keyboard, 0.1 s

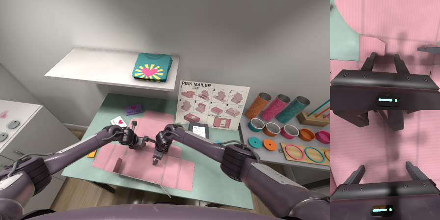R -47 819 316, -20 98 5, 23 0 97, 110. L -154 797 372, 15 95 28, 97 -8 -22, 50. Base. Camera 835, 0 78 62, 100 0 0

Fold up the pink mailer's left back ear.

L> a1 f6 s1
